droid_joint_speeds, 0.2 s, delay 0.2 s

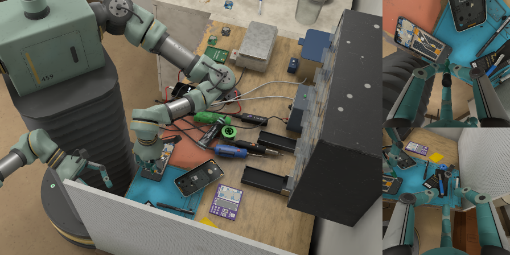R joints 78 31 -127 142 15 -94 -131, 411 -30 141, 71 50 -50, 49 -86 -15, 36, tips 0 -26 146, 23 13 147, -22 12 146. L joints 61 38 -75 127 113 -125 -37, 371 147 100, 0 0 -100, 97 25 0, 6, tips 0 14 146, 9 -5 147, -8 -3 146. Torso joints 378. Base. Camera 1015 -79 1259, -50 29 -82, 48 87 1

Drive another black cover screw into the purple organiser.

[0.01, 0.00, 0.00, 0.01, 0.01, 0.00, 0.00, 0.75, 0.000, 0.000, 0.000, 0.000, 0.000, 0.000, 0.000, 0.000, 0.000, -0.22, -0.08, 0.32, -0.05, 0.24, -0.42, -1.99, 0.76, 0.000, 0.000, 0.000, 0.000, 0.000, 0.000, 0.000, 0.000, 0.000, -0.004, 0.000, 0.000, 0.00]
